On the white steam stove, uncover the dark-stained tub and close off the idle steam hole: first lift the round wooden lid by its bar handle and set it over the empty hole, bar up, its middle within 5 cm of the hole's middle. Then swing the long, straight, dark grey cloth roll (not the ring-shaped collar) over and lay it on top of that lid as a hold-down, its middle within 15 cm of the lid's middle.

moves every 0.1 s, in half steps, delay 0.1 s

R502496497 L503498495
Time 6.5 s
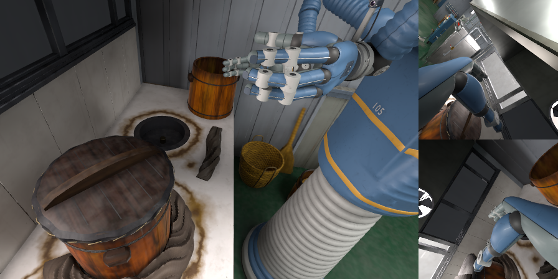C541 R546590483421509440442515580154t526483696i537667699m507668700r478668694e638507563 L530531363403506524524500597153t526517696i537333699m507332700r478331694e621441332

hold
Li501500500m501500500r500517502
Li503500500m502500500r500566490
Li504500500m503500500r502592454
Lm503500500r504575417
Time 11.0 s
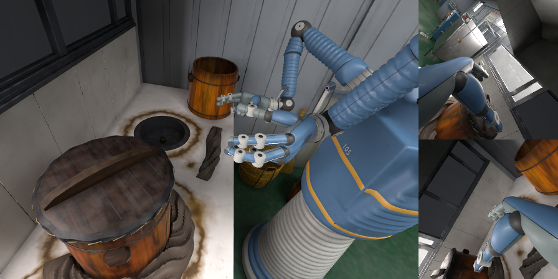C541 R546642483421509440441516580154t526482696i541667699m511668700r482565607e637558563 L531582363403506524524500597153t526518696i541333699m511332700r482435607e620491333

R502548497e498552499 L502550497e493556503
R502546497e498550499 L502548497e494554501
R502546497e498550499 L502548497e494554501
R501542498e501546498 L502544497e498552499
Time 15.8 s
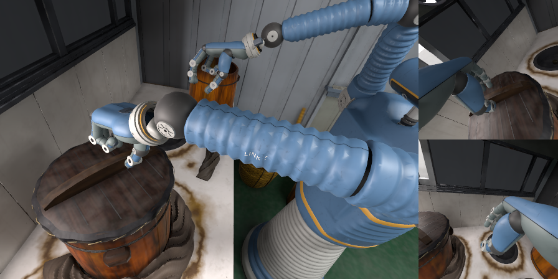C541 R503595448462590477419481556050t527536698i542612700m511613699r482565607e660505432 L448610356473596504574524437049t527463698i542387700m511387699r482435607e591548288

L443512502486510502500
L467506502
L486502502
hold
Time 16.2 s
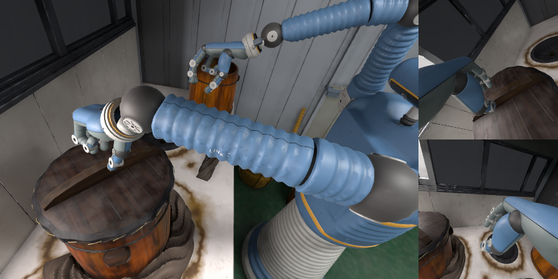C541 R503595448463590477419481556050t527536698i542612700m511613699r482565607e660505432 L438613356474597499570518431049t527463698i542387700m511387699r482435607e580559302

R504496501
hold
L505496503
hold
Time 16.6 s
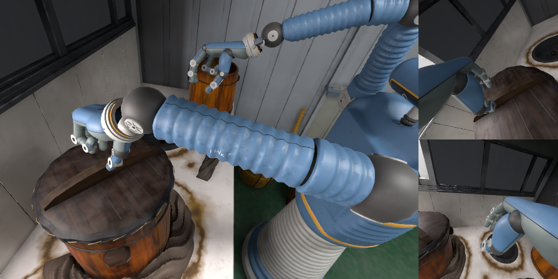C541 R504595448463590477419481556050t527536698i542612700m511613699r482565607e660505432 L437613356473596499570519431049t527463698i542387700m511387699r482435607e580559302

R504498505
R505496506
hold
R504496505
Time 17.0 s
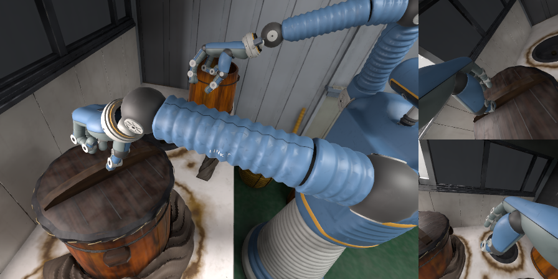C541 R503595448463590477419481556050t527536698i542612700m511613699r482565607e660505432 L437613356472596498570519431049t527463698i542387700m511387699r482435607e580559302

hold
L505496503
hold
L505502506
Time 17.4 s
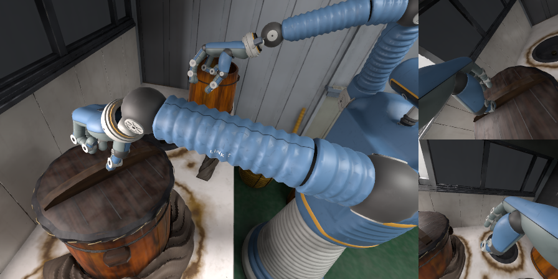C541 R503595449463590476419481556050t527536698i542612700m511613699r482565607e660505432 L437613356472596499570519431049t527463698i542387700m511387699r482435607e580559302

L504514508499502502500
L502530511499504502500
R503496502 L500548510
L500556510500502500500
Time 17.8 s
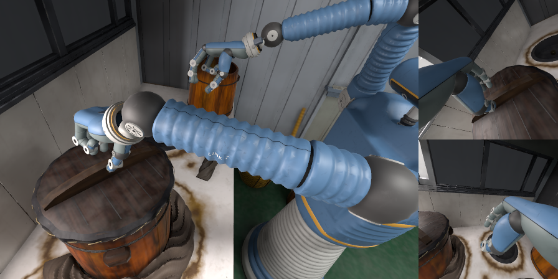C541 R504595449463590476419481556050t527536698i542612700m511613699r482565607e660505432 L437617357472596499569519430049t527463698i542387700m511387699r482435607e580560302

L503554507
L504542505t500495500i500505500m500505500
L506530502
L508520503t500495500i500506500m500505500
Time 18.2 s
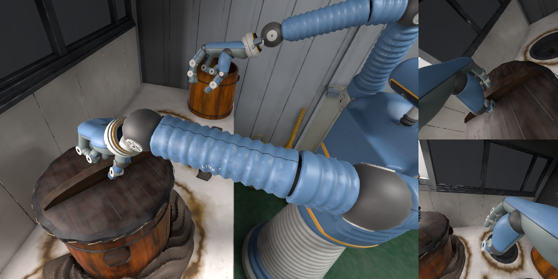C541 R503595448463590477419481556050t527536698i542612700m511613699r482565607e660505432 L436626357472596499569519430044t527460698i542390700m511390699r482435607e578564301

L508510503t499496500i500505500m500505500
Lt499496500i500505500m500505500
Lt500496500i500506500m500505500
Lt500495500i500506500m500505500
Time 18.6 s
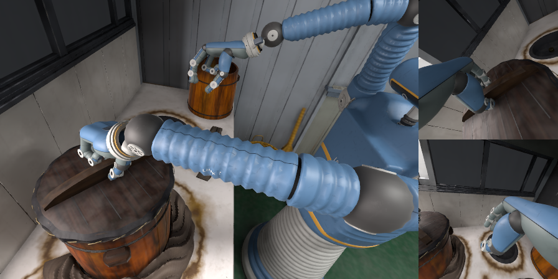C541 R504595449463590476419481556050t527536698i542612700m511613699r482565607e660505432 L437628357472596499569519430032t526455698i542397700m511396699r482435607e578564300

Lt501495500i500506500m500505500
Lt501500500i500506500m500505500
Lt501496499i500503499m500502499
Lt502483495i499507497m500506497r500500496
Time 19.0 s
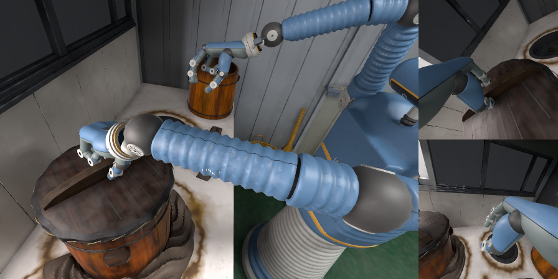C541 R503595449463590477419481556050t527536698i542612700m511613699r482565607e660505432 L436628357472596499569519430025t526453698i542403700m511401700r482435607e578565300

L505500503t503471491i498512495m500511495r500500495
Lt504467490i497515495m499513495r500500495
Lm499513494r500500495
Lt504469490r500500495
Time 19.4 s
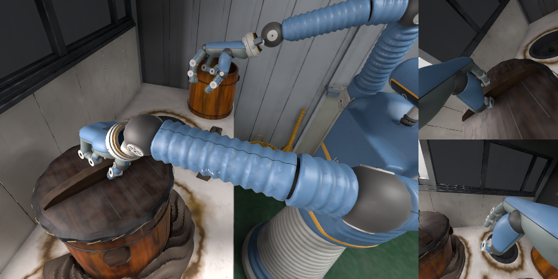C541 R503595448463590477419481556050t527536698i542612700m511613699r482565607e660505432 L437628357472596499569519430022t526450697i542403700m511401699r482435601e578565300

Li498516495m499514494r500499495
L505494503r500499496
L505486503r500499496
L507476505r500499496
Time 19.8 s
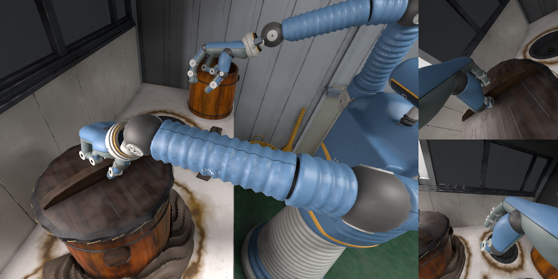C541 R503595449463590477419481556050t527536698i542612700m511613699r482565607e660505432 L436628357473596499569519430022t526450698i542403700m511401699r482434594e578565300

L509466504
L516456509500498503500r500498498
L531452515500496503500
L553452525499492502500
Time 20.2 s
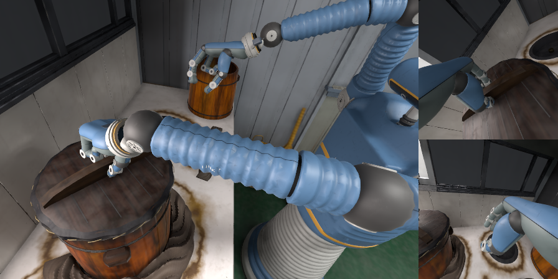C541 R503596448463590477419481556050t527536698i542612700m511613699r482565607e660505432 L437626358472596499569519430022t526450698i542403700m511402699r481432591e579563300

L574466534500488500500
L585476542500484500500e540426499
L591488544500482500500e541420514
L590492543498484499500e542420534
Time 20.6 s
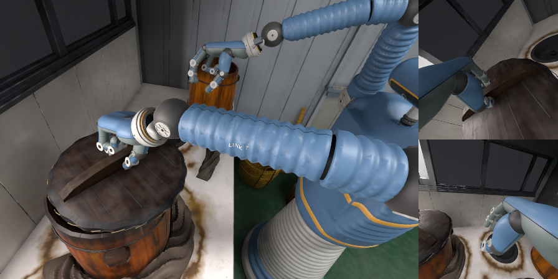C541 R504595449463590476419481556050t527536698i542612700m511613699r482565607e660505433 L449622363472596497574520436022t526450698i542403700m511402699r481432591e587549297

L582492540498486499500
L568494532498488496500
L552500524498492496500
L533508516498494496500
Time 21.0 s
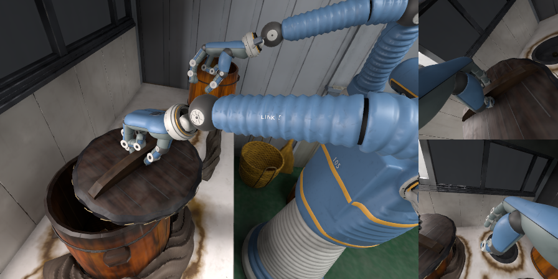C541 R503595449463590476419481556050t527536698i542612700m511613699r482565607e660505433 L462623369472596495580521443022t527450698i542403700m511402699r481432591e598532303

L520516509
L510518507
L508518506
L507512505
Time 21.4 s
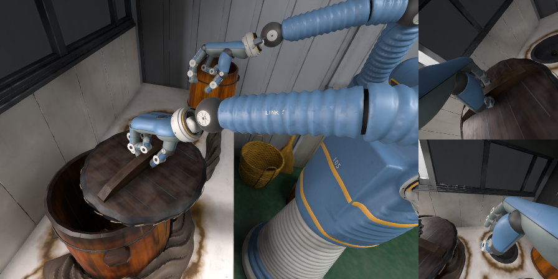C541 R503595448463590477419481556050t527536698i542612700m511613699r482565607e660505432 L465627370473596494581519445022t527450698i542403700m511402699r481432591e600528307

L507502505
hold
hold
hold
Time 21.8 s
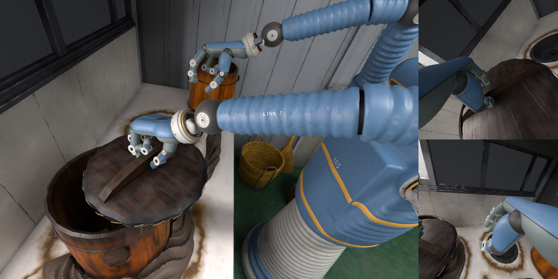C541 R504595449463590477419481556050t527536698i542612700m511613699r482565607e660505432 L465628370473596493581518444022t526450698i542403700m511401699r481432591e599529308

Lt502476493i498513496m500511496r500499499
L503500502t501491498i499505499m500504499
Lt500501500i500499500m500499500r500501500
R503498500 L503498502t500502500i500498500m499498500r500501501
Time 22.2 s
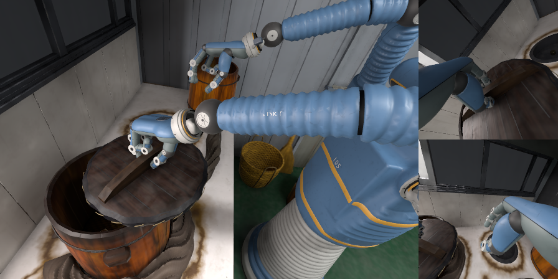C541 R503595449463590477419481556050t527536698i542612700m511613699r482565607e659505432 L465628370473596493581519444023t526451698i542402700m511401700r481431590e599529308

R496500488 Lt500503500i500497500m500497500
R489504470 L503494502t500503500i500496500m500496500
R479508446e462522478 L503480502t501511500i500488500m500490500r500502506
R470510428e456522486 L504464501t501516500i500485500m500487500r500502508
